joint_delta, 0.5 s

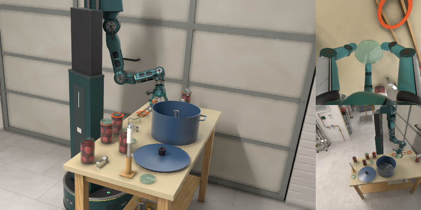R joints 46 6 102 -41 -102 -102, 261 -288 53, 1 -1 -100, 71 71 0, 66, tips 0 -40 152, 37 21 152, -37 21 153. Torso joints 699. Base. Camera -1260 -1636 793, 70 63 -33, 68 -73 7

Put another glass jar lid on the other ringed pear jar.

R716457649491452383485t500508498i489494497m512493497 B500500500
